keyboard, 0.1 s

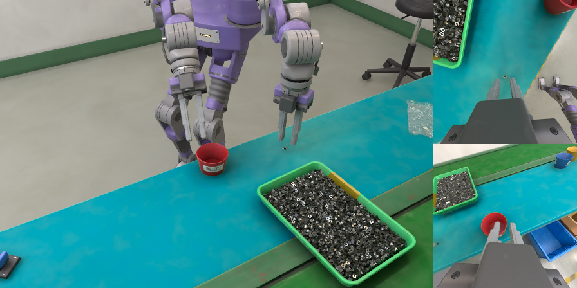R -45 564 737, 16 66 -74, -98 16 -7, 22. L 175 607 784, 0 100 0, -85 0 53, 22. Camera 1393, 0 63 78, 100 0 0

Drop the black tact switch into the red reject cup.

R> f1 s1
